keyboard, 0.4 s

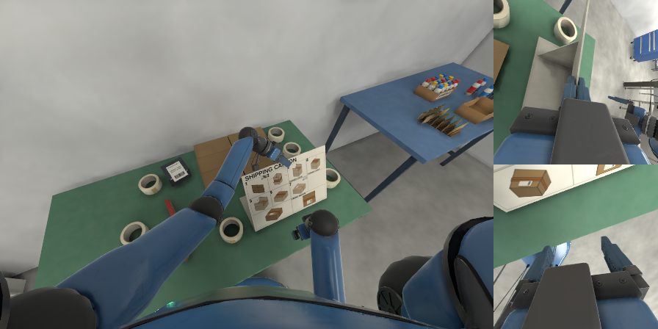R 234 727 226, 9 98 20, 95 -14 28, 94. L 174 632 489, 76 65 -6, 36 -50 -79, 7. Base. Camera 881, 0 79 61, 100 0 0

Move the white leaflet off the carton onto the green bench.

L> a9 r55 s1 k1 q2 l3 x6
